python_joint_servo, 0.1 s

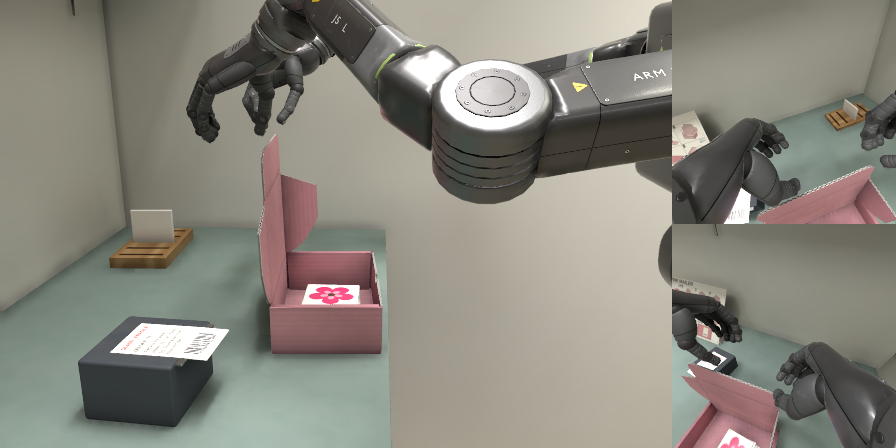R joints 74 32 -43 78 71 -72 36, 626 -136 1100, -3 52 -85, 99 13 4, 12, tips 15 35 122, 21 61 125, 4 63 124, -12 65 122, -28 67 109. L joints 80 12 -52 73 44 -80 62, 647 0 1102, 9 -38 -92, -99 -13 -4, 47, tips 15 -15 124, 21 -78 125, 4 -77 125, -13 -78 121, -28 -78 110. Torso joints 306. Base. Camera 405 804 1200, 12 -95 -28, -99 -13 -1
right.servo_j([1.284, 0.563, -0.757, 1.363, 1.232, -1.260, 0.625])
right.gripper.move(0.012)
right.move_thumb(0.015, 0.035, 0.122)
right.move_index(0.021, 0.061, 0.125)
right.move_middle(0.004, 0.063, 0.124)
right.move_ring(-0.012, 0.065, 0.122)
right.move_little(-0.028, 0.067, 0.109)
left.servo_j([1.399, 0.205, -0.910, 1.275, 0.759, -1.392, 1.083])
left.gripper.move(0.047)
left.move_thumb(0.015, -0.015, 0.124)
left.move_index(0.021, -0.078, 0.125)
left.move_middle(0.004, -0.077, 0.125)
left.move_ring(-0.013, -0.078, 0.121)
left.move_little(-0.028, -0.078, 0.110)
torso.move(0.306)
base.move(0.000, 0.000, 0.000)

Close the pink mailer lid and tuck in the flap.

right.servo_j([1.382, 0.448, -0.859, 1.378, 1.089, -1.345, 0.732])
right.gripper.move(0.009)
right.move_thumb(0.016, 0.034, 0.123)
right.move_index(0.021, 0.061, 0.124)
left.servo_j([1.287, 0.340, -0.812, 1.349, 0.833, -1.288, 1.028])
left.gripper.move(0.050)
left.move_thumb(0.015, -0.014, 0.124)
left.move_index(0.021, -0.079, 0.125)
left.move_middle(0.004, -0.079, 0.125)
left.move_ring(-0.012, -0.080, 0.121)
left.move_little(-0.028, -0.082, 0.110)
